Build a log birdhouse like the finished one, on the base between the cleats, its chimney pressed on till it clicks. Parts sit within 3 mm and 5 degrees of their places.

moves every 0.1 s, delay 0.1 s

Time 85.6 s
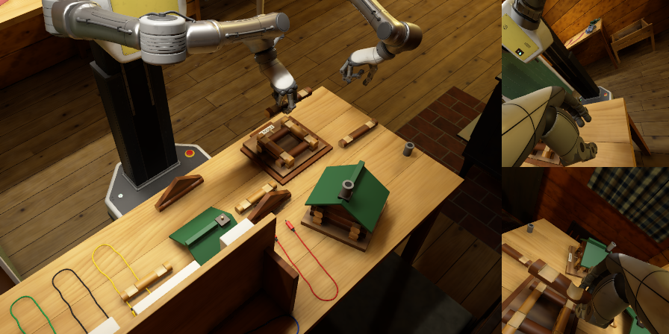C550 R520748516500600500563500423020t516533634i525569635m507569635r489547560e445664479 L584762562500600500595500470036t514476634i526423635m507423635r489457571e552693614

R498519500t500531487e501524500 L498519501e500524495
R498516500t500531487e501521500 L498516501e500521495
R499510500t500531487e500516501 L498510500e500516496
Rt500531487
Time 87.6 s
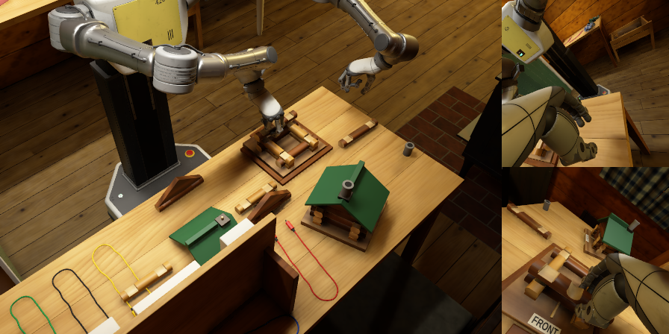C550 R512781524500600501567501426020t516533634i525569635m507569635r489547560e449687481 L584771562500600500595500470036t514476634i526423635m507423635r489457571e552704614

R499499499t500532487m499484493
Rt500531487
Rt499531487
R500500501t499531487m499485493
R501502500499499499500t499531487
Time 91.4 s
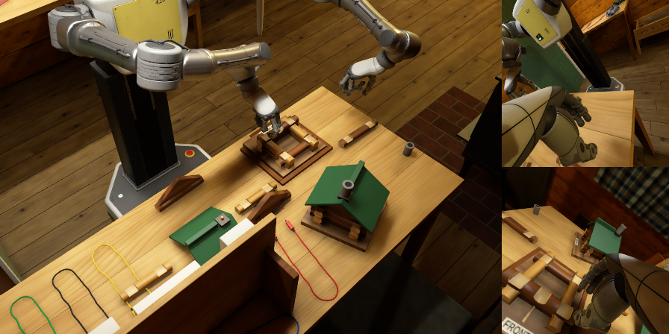C550 R506770512501600500568499426037t514524634i526577636m507577635r489543571e439678472 L584771559500600501600500496038t514477634i526422635m507422635r489457571e552704615

R469491457500501500500 L500499492499481500500
R469492457 L500499493499481500500t500501500i500499500m499499500
R469493457 L500499493500481499500e500497505
R469493456 L499499492500481499500t500502500i500499500m500499500
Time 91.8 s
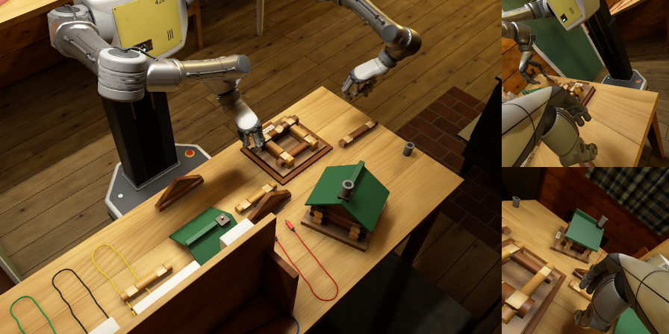C550 R493766493501600500567499426037t514524634i526577636m507577635r489543571e422672458 L585771555500600501597500525040t514477634i526421635m507421635r489457571e552704618

R468494456500501501500 L499499492499481500500
R468495457 L500499493499482500500i500499500m500499500
R469495457 L500500493499482500500
R469495456 L499500493499481500500i500499500m500499500
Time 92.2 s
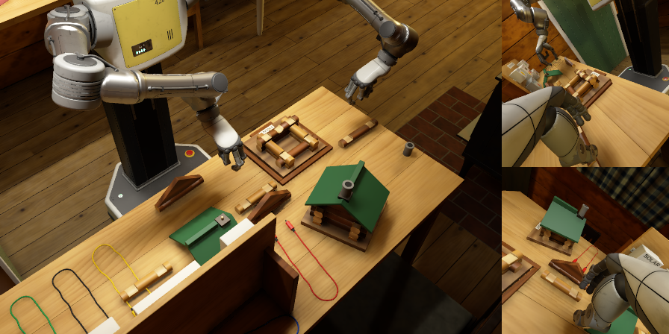C550 R480764473501600501567500425037t514524634i526577636m507577635r489543571e401669448 L585771551500600501585500552043t514479634i526420635m507420635r489457571e552703623

R469495456499501500500 L499500492499481499500m500499500
R468496456 L500500492500481499500t500501500i500499500m500499500
R468496456 L500501493500481500500e499495508
R469496456e459497499 L499501493499481500500t500502500i500499500m500499500
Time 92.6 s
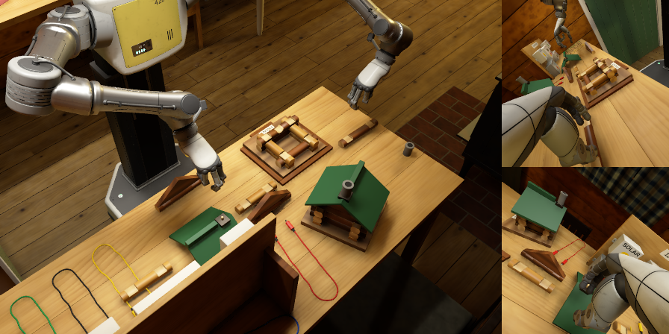C550 R467762454501600500566499425037t514524634i526577636m507577635r489543571e379668443 L586772548500600501567500574044t514479634i526419635m507419635r489457571e551702628

R469497457 L500501493499482499500
R469497457500501500500 L500502493500482499500i500499500m500499500
R468498457 L499502493500481500500
R468498456 L499502492499481500500
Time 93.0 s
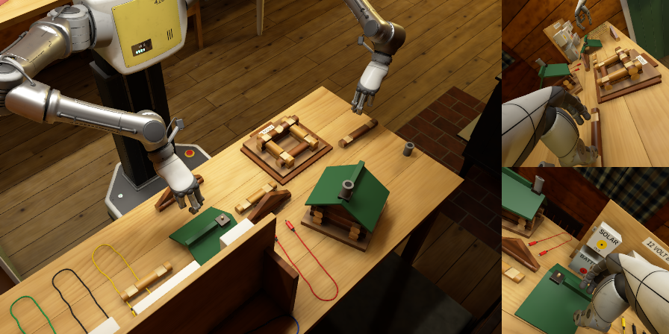C550 R453761434501600500566500425037t514524634i526577636m507577635r489543571e360667443 L586773544500600501543499590047t513481634i526418635m507418635r489457571e550699633

R468498456 L500502493499481499500
R469499456e478503504 L500502494500481499500
R469501457500501500500 L500503494500481499500
R471501459 L500504494500481499500
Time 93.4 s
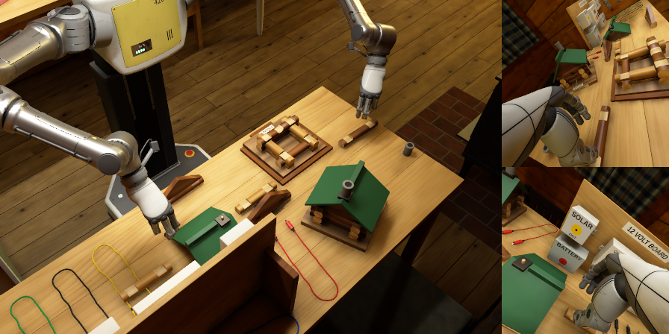C550 R442760417500600500566500424037t514524634i526577636m507577635r489543571e346669445 L587774541500600501518500598047t513481634i526418635m507418635r489457571e549697636

R477503468 L500504494500481500500
R483503478 L500505494499481500500
R491502489 L500506495499482499500
L499506496500482499500
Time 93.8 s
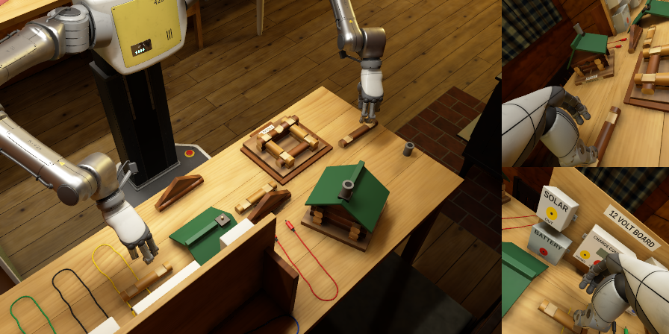C550 R430762400500600501565500424037t514524634i526577636m507577635r489544571e340672446 L587777538499600501486499599047t513481634i526418635m507418635r489457571e549695637

L499506497500481500500
L500507497499481500500
L500507498499481500500e502513497
L499507499500482499500
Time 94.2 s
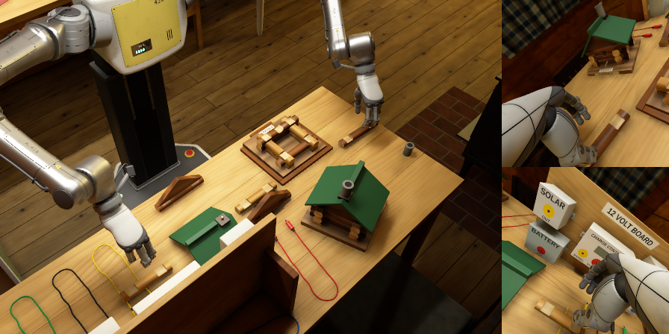C550 R429762399500600500565500424037t514524634i526577636m507577635r489543571e340672446 L587780536499600501459499591047t513481634i526418635m507418635r489457571e549699637

L499505499500486499500
L500503500500490500500
L500502501500493500500
L499501501499495500500
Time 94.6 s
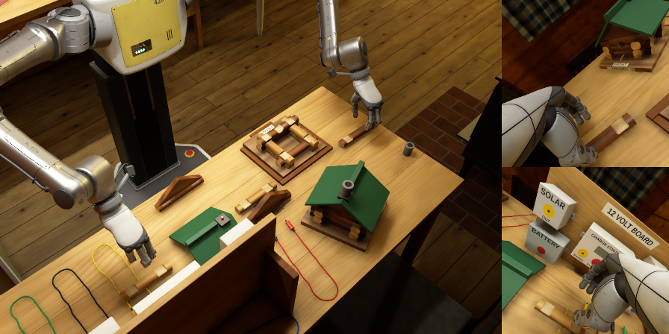C550 R429762399500600500565500424037t514524634i526577636m507577635r489543571e340672446 L587782535500600500441499581047t513481634i526418635m507418635r489457571e549703637

L499500501
hold
hold
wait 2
R500499502 L500500502
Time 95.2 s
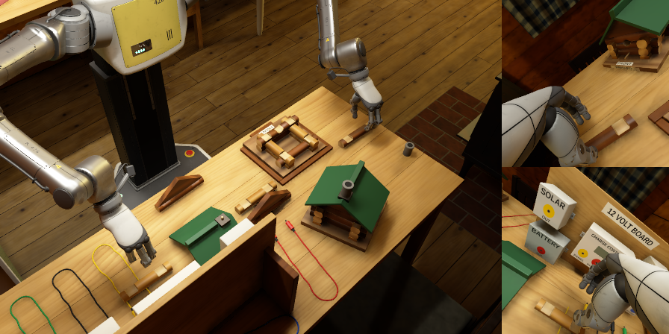C550 R429762399500600500565500424037t514524634i526577636m507577635r489543571e340672446 L587783535499600500436500577047t513481634i526418635m507418635r489457571e549704637

hold
hold
hold
L498508500
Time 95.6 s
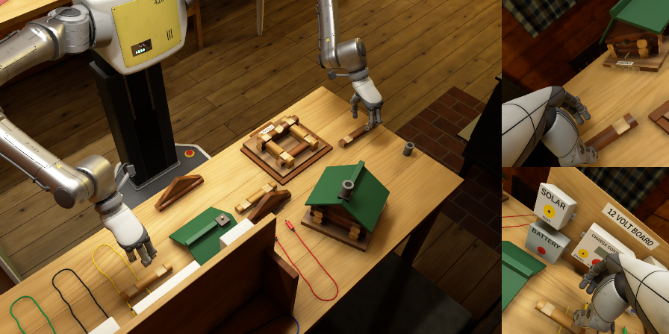C550 R430762399500600500565500424037t514524634i526577636m507577635r489543571e340672446 L588783536499600500437500577047t513481634i526418635m507418635r489457571e549704637

L498518500501500499500t500499500i500502500m500502500
L498524500t500497500
L498524500t501491499i499504499m500504499r500500498
L498520501t500498500i500502500m500502500r499500500
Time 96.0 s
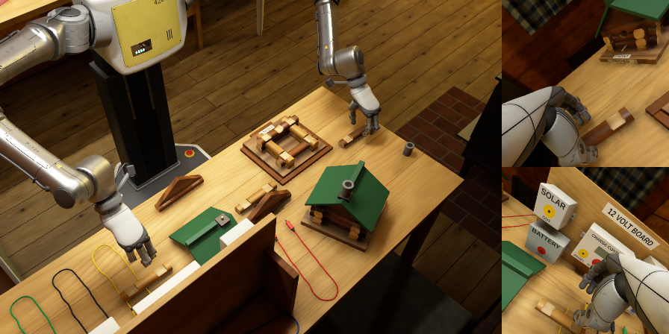C550 R430762399500600500565500424037t514524634i526577636m507577635r489544571e340672446 L587792535500600501437499577044t514479634i526419635m507419635r489457571e549709636

L499514501t500497500i500502500m500502500r499500500
L499507501t500490499i500506500m500506499r500500498
Lt500502500i500499500m501500500r501500501
Lt499503500i500499500m500499500
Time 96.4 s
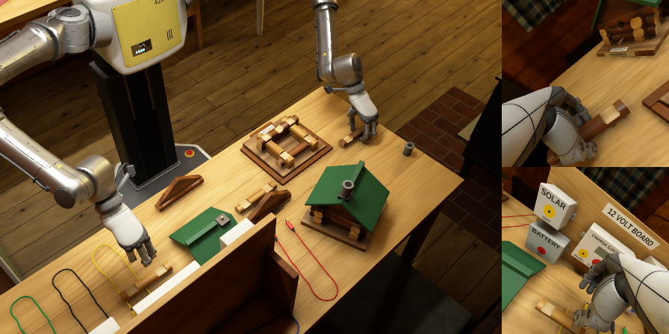C550 R430762399500600500565500424037t514524634i526577636m507577635r489543571e340672446 L587797535500600501437500577031t515471633i525424635m507424635r489457570e549713635

Lt499503501i500500501m500500501r500500502
Lt501496501i500506500m500505500
Lt501491501i500510500m500509500
Lt502489500i500511500m500511500
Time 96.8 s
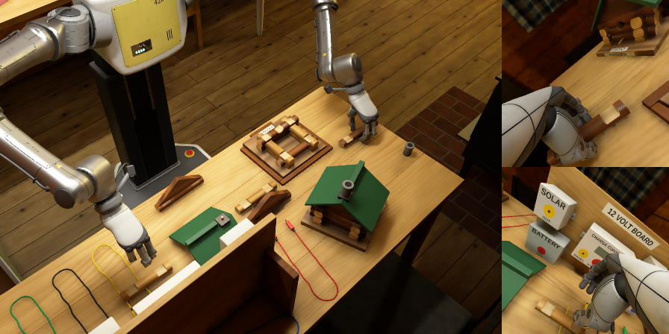C550 R430762399500600500565500424037t514524634i526577636m507577635r489543571e340672446 L587797535500600501437500577031t515473634i525426636m507425635r489457572e549713635

Lt500496499i500502500m500502500r500500499
Lt501485495i499507497m499505497r500500497
Lt503472489i498512495m499511494
Lt504466486i498517494m499516493r500500497
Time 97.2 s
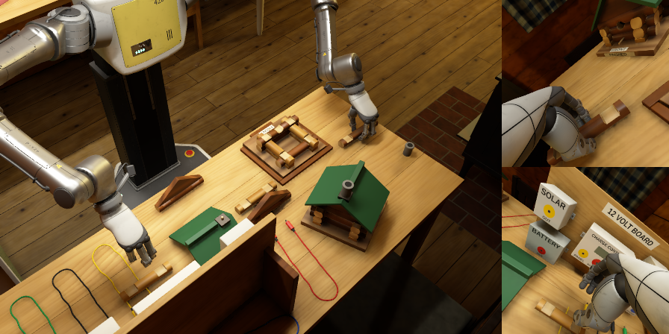C550 R430762399500600500565500424037t514524634i526577636m507577635r489543571e340672446 L587797535500600501437500577022t516468634i526430635m507430635r489457570e549713635

Lt503468486r500500497
Lt503468486i497519494m499517493r500500497
Lt503468487r500500497
Lt503468487r500499497
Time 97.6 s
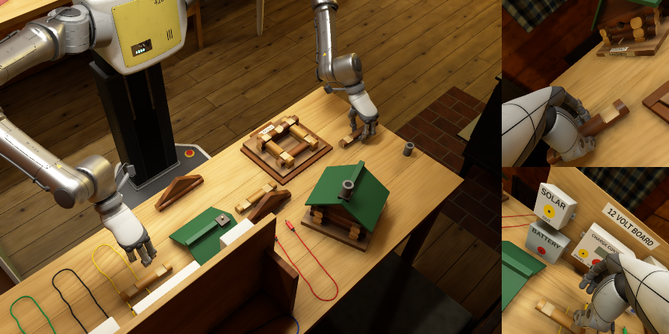C550 R430762399500600500565500424037t514524634i526577636m507577635r489543571e340672446 L587797535500600501437500577020t516466633i526430635m506430635r489457566e549713635

Lt503468486r500499497
L499497501t503467486m500516493r500499497
L499489501t503467486r500499497
L498478500t503468486
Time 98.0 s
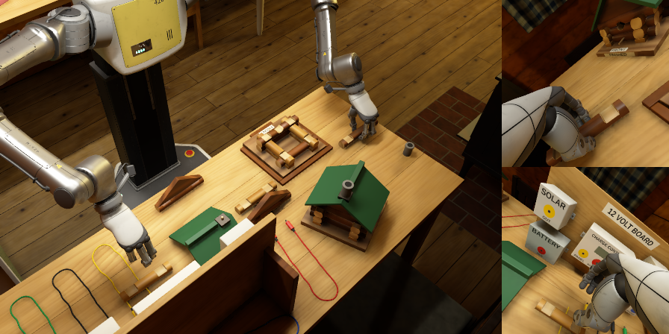C550 R430762399500600500565500424037t514524634i526577636m507577635r489543571e340672446 L587796535500600501437499577020t516467634i525430635m506431635r489455562e549713635

L491466496t503468486r500499499e502481500
L481459492499499500500t503468486r500498499e502478500
L469462487t502468486e502483497
Re504498499 L459469483500499500500t502468486
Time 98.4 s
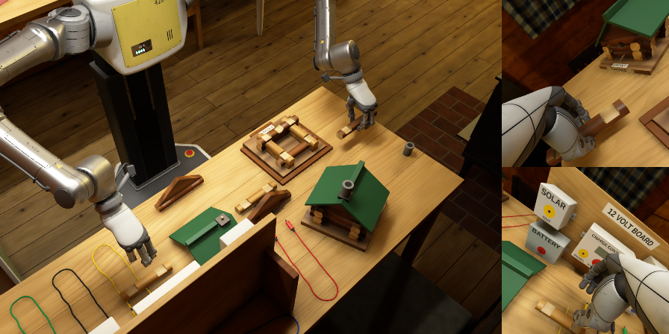C550 R430762399500600500565500424037t514524634i526577636m507577635r489543571e340672446 L581782533501600500436501577020t516467634i525430635m507431635r489454560e549705637

L455475480t502468486
L452481479t502468486
L450487478t502468486
L450491478500499500500t502468486
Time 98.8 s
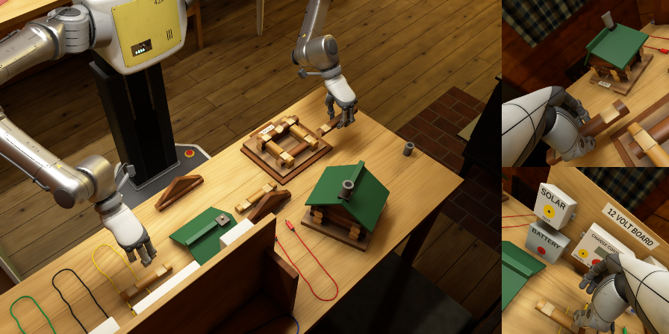C550 R430762399500600500565500424037t514524634i526577636m507577635r489543571e340672446 L564773525501600500435501576020t516467633i525430635m507431635r489453560e550703632

L450496478t502468486
L450501478t502468486e502516464
L456510481t502468486e500520466
L466519486500499500500t502468486e498523471
